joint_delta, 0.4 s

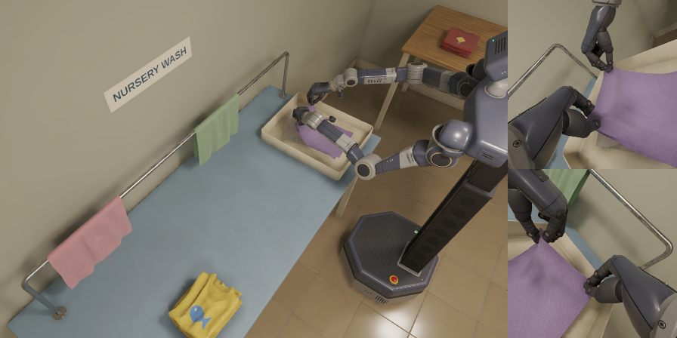R joints 23 66 -82 52 59 -32 9, 715 -95 934, 20 9 -98, 89 40 22, 0, tips 15 43 125, 24 48 125, 7 53 127, -10 43 56, -22 41 51. L joints 6 47 -23 49 -132 49 132, 698 54 925, 27 -12 -96, -65 71 -27, 0, tips 16 -37 125, 27 -52 126, 7 -51 126, -10 -43 56, -22 -42 51. Torso joints 655. Base. Camera 174 1280 2218, 33 -52 -79, -82 -57 3

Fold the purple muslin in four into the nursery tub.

R585472473623439509535500t502516494i498494498m499490495r500500500l500500500 L528429494618481521518500t501482494i495512495m499508496r500500500l500500500 T501 B500500500
